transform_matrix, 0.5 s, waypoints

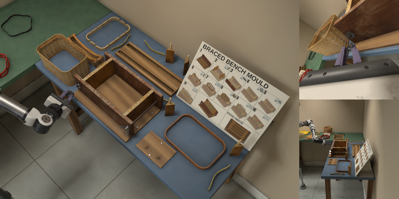R 621 260 69, 69 62 -37, 46 -77 -45, 18. Base. Camera 518 -620 1264, 28 46 -84, 85 -53 -1
matrix: 0.560 0.457 0.691 0.621 -0.142 -0.769 0.623 0.260 0.816 -0.447 -0.365 0.069; gripper: 0.018
base: 0.000 0.000 0.000

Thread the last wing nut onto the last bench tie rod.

matrix: 0.090 0.257 0.962 0.639 -0.253 -0.928 0.272 0.277 0.963 -0.268 -0.019 0.065; gripper: 0.000
